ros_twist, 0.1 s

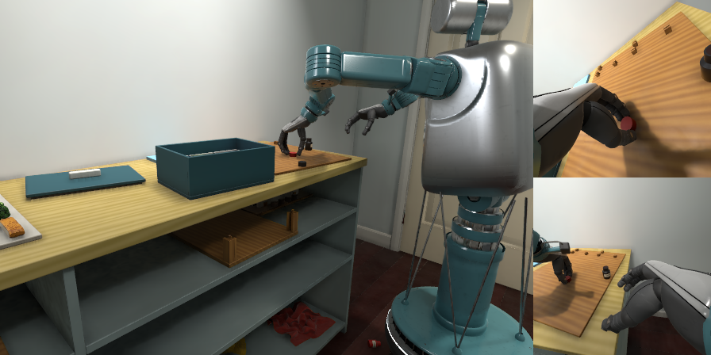R 443 114 899, -2 68 -73, 100 3 0, 66, tips 15 5 126, 24 84 126, 6 87 126. L 517 370 827, -4 1 -100, -81 -58 3, 28, tips 15 -23 124, 24 -65 125, 6 -66 124. Base. Camera -435 1174 1068, 78 -56 -27, -58 -81 2

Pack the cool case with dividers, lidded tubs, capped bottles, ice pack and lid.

right_twist: {linear: {x: 0.159, y: 0.086, z: -0.023}, angular: {x: 0.54, y: -0.05, z: -0.43}}
right_gripper: {position: 0.056}
right_thumb: {thumb_x: 0.001, thumb_y: 0.044, thumb_z: -0.002}
right_index: {index_x: 0.000, index_y: 0.000, index_z: 0.000}
right_middle: {middle_x: 0.000, middle_y: 0.000, middle_z: 0.000}
left_twist: {linear: {x: -0.011, y: 0.005, z: 0.081}, angular: {x: 0.00, y: 0.00, z: -0.05}}
left_gripper: {position: 0.040}
left_thumb: {thumb_x: 0.000, thumb_y: 0.000, thumb_z: 0.000}
left_index: {index_x: 0.000, index_y: -0.023, index_z: 0.006}
left_middle: {middle_x: 0.000, middle_y: -0.022, middle_z: 0.005}
cmd_vel: {linear: {x: 0.000, y: 0.000}, angular: {z: 0.00}}
